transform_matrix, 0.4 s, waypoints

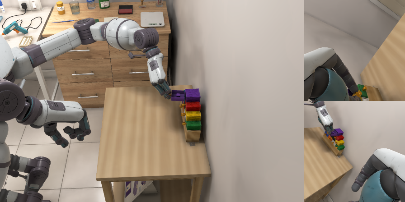R 544 -314 1209, 0 0 -100, 91 42 0, 11, tips 22 36 153, 23 80 155, 8 54 93. L 850 98 992, 48 -12 -87, 2 99 -12, 0, tips 20 -44 153, 24 -73 155, 9 -56 79. Base. Camera 744 -831 1834, 3 72 -69, 100 -5 -1
right matrix: -0.418 0.908 0.002 0.544 0.908 0.418 0.001 -0.314 0.000 0.002 -1.000 1.209; gripper: 0.011; thumb: 0.022 0.036 0.153; index: 0.023 0.080 0.155; middle: 0.008 0.054 0.093
left matrix: -0.877 0.025 0.479 0.850 -0.035 0.993 -0.117 0.098 -0.478 -0.119 -0.870 0.992; gripper: 0.000; thumb: 0.020 -0.044 0.153; index: 0.024 -0.073 0.155; middle: 0.009 -0.056 0.079
base: 0.000 0.000 0.000

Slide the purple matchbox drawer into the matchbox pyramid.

right thumb: 0.021 0.035 0.153
left matrix: -0.875 0.008 0.485 0.857 -0.050 0.993 -0.108 0.100 -0.482 -0.119 -0.868 0.992; thumb: 0.022 -0.050 0.151; index: 0.025 -0.067 0.153
